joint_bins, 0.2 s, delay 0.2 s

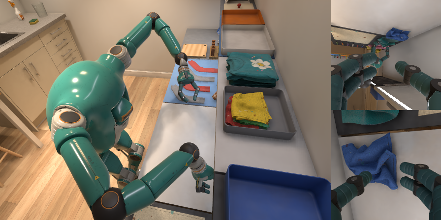R joints 88 64 -75 102 55 -71 -113, 601 -232 98, 47 -10 -88, -88 -1 -47, 39, tips 0 -29 145, 12 27 147, -12 28 146. L joints 110 98 -108 127 -16 16 8, 452 157 228, 33 -80 -50, 93 38 0, 26, tips 0 22 145, 12 -21 146, -12 -21 147. Torso joints 430. Base. Camera 526 -557 877, -20 67 -71, 97 22 -7

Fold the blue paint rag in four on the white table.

128 125 128 111 143 131 111 81 128 128 128 128 128 128 128 128 128 128 128 128 128 128 128 128 52 128 128 128 128 128 128 128 128 128 128 128 128 128
